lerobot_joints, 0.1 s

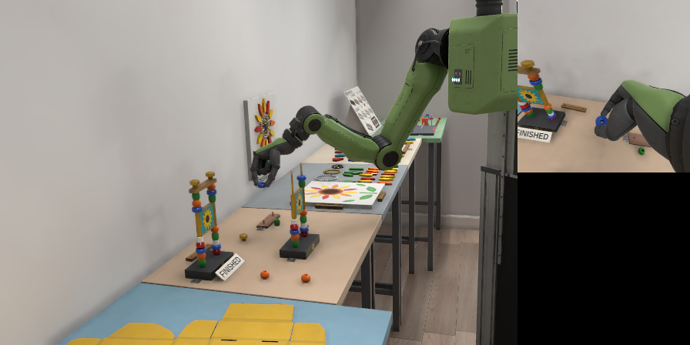R joints 17 17 107 -80 63, 593 -277 179, 38 26 -89, 61 -79 3, 11, tips 15 28 124, 15 64 125, 6 45 65, -10 43 57. Torso joints 773. Base. Camera 1133 1142 554, -34 -91 -22, -93 36 -6
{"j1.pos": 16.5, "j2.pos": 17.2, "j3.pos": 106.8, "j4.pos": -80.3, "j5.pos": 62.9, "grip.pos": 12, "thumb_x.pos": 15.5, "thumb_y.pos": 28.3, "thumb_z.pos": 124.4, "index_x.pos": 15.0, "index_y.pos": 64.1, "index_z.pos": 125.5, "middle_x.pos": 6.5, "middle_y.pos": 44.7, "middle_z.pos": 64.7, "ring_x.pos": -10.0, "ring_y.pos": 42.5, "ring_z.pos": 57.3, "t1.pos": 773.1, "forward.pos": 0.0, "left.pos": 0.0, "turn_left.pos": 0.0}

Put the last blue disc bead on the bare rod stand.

{"j1.pos": 18.8, "j2.pos": 12.5, "j3.pos": 113.1, "j4.pos": -87.9, "j5.pos": 57.1, "grip.pos": 0, "thumb_x.pos": 16.5, "thumb_y.pos": 38.3, "thumb_z.pos": 122.4, "index_x.pos": 16.2, "index_y.pos": 55.4, "index_z.pos": 123.3, "middle_x.pos": 6.5, "middle_y.pos": 44.7, "middle_z.pos": 62.7, "ring_x.pos": -9.9, "ring_y.pos": 42.7, "ring_z.pos": 57.1, "t1.pos": 773.1, "forward.pos": 0.0, "left.pos": 0.0, "turn_left.pos": 0.0}
